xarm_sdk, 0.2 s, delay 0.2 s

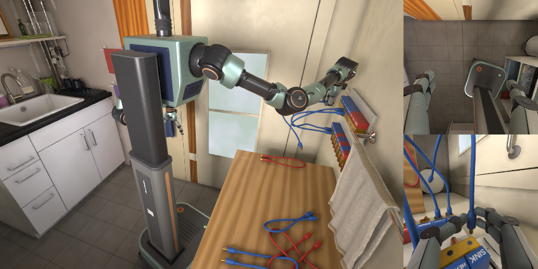R 628 -559 1122, 50 16 -85, 79 32 53, 10, tips 0 -13 143, 12 14 146, -12 15 146. L 273 254 838, 0 0 -100, 25 -97 0, 126, tips 0 75 145, 12 -74 147, -12 -74 147. Base. Camera -557 -667 1523, 67 54 -51, 62 -79 -2
right.set_servo_cartesian([627.9, -559.3, 1122.5, 148.1, 1.9, 111.1])
right.set_gripper_position(66)
right.move_thumb(0.0, -12.5, 143.4)
right.move_index(11.5, 13.9, 145.9)
right.move_middle(-11.5, 14.7, 146.2)
left.set_servo_cartesian([272.5, 254.1, 837.7, -179.9, -0.2, 14.4])
left.set_gripper_position(850)
left.move_thumb(0.0, 75.1, 145.4)
left.move_index(11.5, -74.1, 146.5)
left.move_middle(-11.5, -74.1, 146.5)
base.move(0.0, 0.0, 0.0)

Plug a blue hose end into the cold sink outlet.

right.set_servo_cartesian([627.8, -559.2, 1122.6, 148.1, 1.8, 111.1])
right.set_gripper_position(0)
right.move_thumb(0.0, 8.8, 132.2)
right.move_index(11.5, -4.3, 137.6)
right.move_middle(-11.5, -5.4, 137.1)
left.set_servo_cartesian([272.4, 254.1, 837.7, -180.0, -0.1, 14.4])
base.move(0.1, 0.0, 0.0)
